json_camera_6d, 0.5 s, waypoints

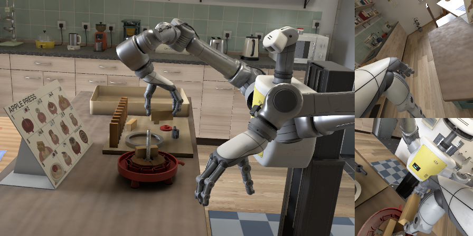R -55 -25 1329, -5 95 31, 97 -4 25, 73, tips 12 7 134, 25 96 136, 7 96 135, -11 90 131. L 107 164 863, -6 95 31, 92 -7 38, 104, tips 9 10 133, 25 -112 135, 6 -113 135, -11 -113 131. Camera 625, 6 -95 -31
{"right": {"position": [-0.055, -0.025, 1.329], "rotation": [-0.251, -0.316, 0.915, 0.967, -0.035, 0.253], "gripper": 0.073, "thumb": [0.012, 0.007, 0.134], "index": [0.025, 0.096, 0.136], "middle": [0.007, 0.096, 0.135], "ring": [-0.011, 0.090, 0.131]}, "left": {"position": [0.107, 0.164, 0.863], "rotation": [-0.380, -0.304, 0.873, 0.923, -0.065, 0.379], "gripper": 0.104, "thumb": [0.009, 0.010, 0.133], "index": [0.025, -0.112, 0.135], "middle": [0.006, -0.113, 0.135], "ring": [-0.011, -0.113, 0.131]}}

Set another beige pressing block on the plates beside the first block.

{"right": {"position": [-0.081, 0.012, 1.278], "rotation": [-0.324, -0.318, 0.891, 0.944, -0.050, 0.325], "gripper": 0.058, "thumb": [0.012, 0.031, 0.132], "index": [0.024, 0.081, 0.135], "middle": [0.006, 0.087, 0.135], "ring": [-0.011, 0.090, 0.131]}, "left": {"position": [0.106, 0.164, 0.862], "rotation": [-0.380, -0.305, 0.873, 0.923, -0.065, 0.379], "gripper": 0.104, "thumb": [0.009, 0.010, 0.133], "index": [0.025, -0.112, 0.135], "middle": [0.007, -0.113, 0.135], "ring": [-0.011, -0.113, 0.131]}}
